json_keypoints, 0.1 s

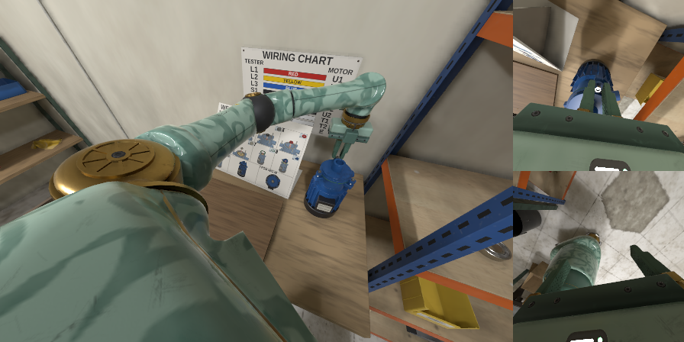R 258 -288 -13, 0 -1 -100, -12 -99 1, 110. L 591 273 215, -1 0 -100, 64 -77 0, 14. Base. Head 55 46. Camera 104 66 598, 40 57 -72, 82 -57 0
{"right": {"points": [258.2, -287.0, 107.2, 265.6, -223.4, -13.4, 250.2, -352.5, -12.3]}, "left": {"points": [592.0, 273.5, 335.4, 602.3, 259.9, 215.4, 580.4, 286.1, 215.4]}, "base": [0.0, 0.0, 0.000], "head": [0.961, 0.803]}

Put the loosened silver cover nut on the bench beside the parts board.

{"right": {"points": [258.1, -287.0, 107.1, 265.5, -223.4, -13.4, 250.1, -352.5, -12.3]}, "left": {"points": [593.3, 271.3, 334.8, 597.7, 249.6, 214.9, 587.4, 292.5, 214.8]}, "base": [0.0, 0.1, 0.000]}
